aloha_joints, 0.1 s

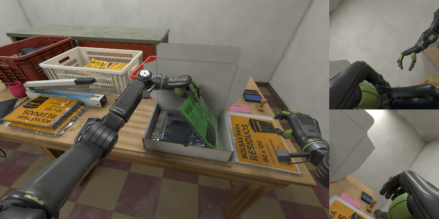R joints 47 80 -65 122 -19 -42 100, 543 -340 965, 74 0 -68, 68 0 74, 31, tips 15 24 124, 21 70 125, 4 70 125, -13 71 122, -28 73 109. L joints 64 8 -28 48 110 -77 -74, 595 -31 1008, 0 -73 -68, 3 68 -73, 0, tips 14 -38 125, 24 -48 125, 6 -51 126, -10 -43 56, -22 -42 51. Torso joints 367. Base. Head 10 40. Camera 107 13 1346, 75 13 -64, 17 -99 0
[1.116, 0.134, -0.497, 0.838, 1.917, -1.349, -1.285, 0.00, 0.014, -0.038, 0.125, 0.024, -0.048, 0.125, 0.006, -0.051, 0.126, -0.010, -0.043, 0.056, -0.022, -0.042, 0.051, 0.819, 1.397, -1.126, 2.126, -0.331, -0.727, 1.742, 0.32, 0.015, 0.024, 0.124, 0.021, 0.070, 0.125, 0.004, 0.070, 0.125, -0.013, 0.071, 0.122, -0.028, 0.073, 0.109, 0.367, 0.000, 0.000, 0.000, 0.173, 0.698]

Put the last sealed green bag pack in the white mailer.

[1.096, 0.188, -0.511, 0.821, 1.889, -1.405, -1.316, 0.00, 0.016, -0.052, 0.120, 0.022, -0.042, 0.123, 0.005, -0.045, 0.122, -0.010, -0.044, 0.056, -0.021, -0.042, 0.052, 0.819, 1.397, -1.126, 2.125, -0.331, -0.726, 1.743, 0.33, 0.015, 0.024, 0.124, 0.021, 0.070, 0.125, 0.004, 0.069, 0.125, -0.013, 0.071, 0.122, -0.028, 0.073, 0.109, 0.367, 0.000, 0.000, 0.000, 0.173, 0.698]
